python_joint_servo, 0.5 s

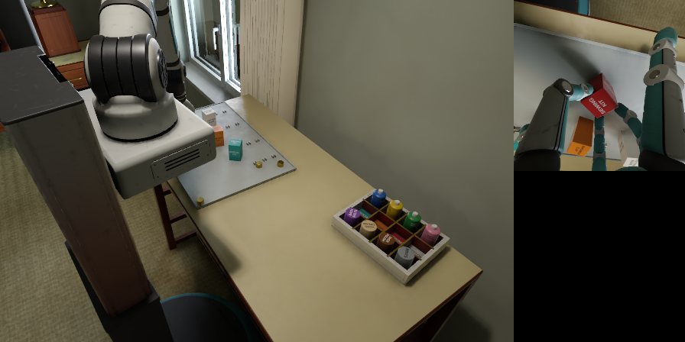R joints -57 58 103 1 19 16, 329 410 78, 0 0 -100, 76 65 0, 49, tips 0 -30 147, 107 -35 135, 20 28 148, -20 28 148, -114 -37 128. Torso joints 899. Base. Camera -123 -594 799, 48 60 -64, 78 -62 0
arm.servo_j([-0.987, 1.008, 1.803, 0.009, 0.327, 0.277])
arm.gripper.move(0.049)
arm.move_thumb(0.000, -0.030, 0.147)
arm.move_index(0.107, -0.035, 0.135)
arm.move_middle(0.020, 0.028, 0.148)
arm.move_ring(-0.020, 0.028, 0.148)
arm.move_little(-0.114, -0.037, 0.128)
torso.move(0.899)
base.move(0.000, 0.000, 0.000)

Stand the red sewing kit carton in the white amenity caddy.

arm.gripper.move(0.029)
arm.move_thumb(0.000, -0.024, 0.144)
arm.move_index(0.111, -0.036, 0.131)
arm.move_middle(0.014, 0.018, 0.145)
arm.move_ring(-0.015, 0.018, 0.145)
